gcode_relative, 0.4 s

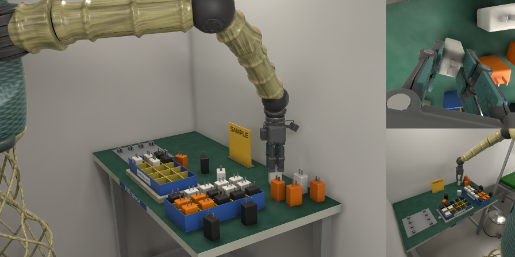R 763 -584 84, -1 0 -100, -73 -68 1, 29. Base. Camera -499 -1354 674, 71 64 -29, 66 -75 -5

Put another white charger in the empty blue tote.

G91 G1 X-25.3 Y48.5 Z68.0 A0.3 B-0.2 C-9.0 S17.6
